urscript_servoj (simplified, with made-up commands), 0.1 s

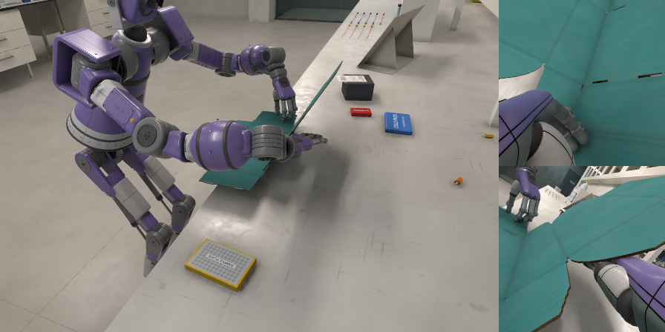R joints 91 23 -31 46 90 -80 -65, 660 -140 956, 7 31 -95, 31 89 32, 29, tips 55 104 75, 27 143 97, 4 153 102, -18 145 97. L joints 59 54 -23 108 73 -75 -15, 504 239 917, 0 1 -100, -70 71 0, 40, tips 16 -20 125, 21 -74 125, 4 -74 125, -12 -75 122. Torso joints 412. Base. Camera 836 -922 1479, -31 77 -55, 93 36 -2
right: servoj([1.5963, 0.4035, -0.5411, 0.8097, 1.5708, -1.3944, -1.1390])
right: rq_move(177)
right: set_thumb([0.055, 0.104, 0.075])
right: set_index([0.027, 0.143, 0.097])
right: set_middle([0.004, 0.153, 0.102])
right: set_ring([-0.018, 0.145, 0.097])
left: servoj([1.0266, 0.9399, -0.3985, 1.8812, 1.2750, -1.3103, -0.2659])
left: rq_move(150)
left: set_thumb([0.016, -0.020, 0.125])
left: set_index([0.021, -0.074, 0.125])
left: set_middle([0.004, -0.074, 0.125])
left: set_ring([-0.012, -0.075, 0.122])
set_torso([0.412])
set_base([0.000, 0.000, 0.0000])

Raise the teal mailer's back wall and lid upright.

right: servoj([1.6624, 0.3665, -0.5874, 0.7663, 1.5719, -1.5351, -1.1428])
right: rq_move(181)
right: set_thumb([0.051, 0.106, 0.075])
right: set_index([0.027, 0.144, 0.096])
right: set_ring([-0.018, 0.144, 0.098])
left: servoj([0.9900, 0.9352, -0.4004, 1.8666, 1.2669, -1.2715, -0.2949])
left: rq_move(148)
left: set_thumb([0.011, -0.020, 0.124])
left: set_index([0.021, -0.075, 0.126])
left: set_middle([0.004, -0.075, 0.126])
